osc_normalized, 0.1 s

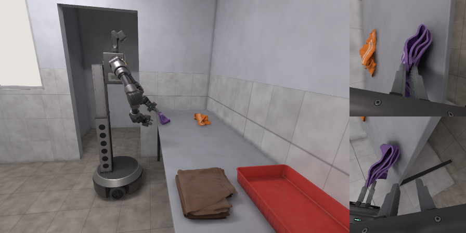R 370 -190 55, 59 66 -46, -31 -34 -89, 30. L 465 -49 114, 71 -30 -63, -58 25 -78, 9. Base. Camera 186 -1798 638, 25 92 -30, 97 -24 4

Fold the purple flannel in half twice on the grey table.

[0.000, 0.000, 0.000, 0.000, 0.000, 0.000, 0.45, 0.045, -0.008, 0.048, 0.026, 0.053, 0.001, 0.92, 0.000, 0.000, 0.000]
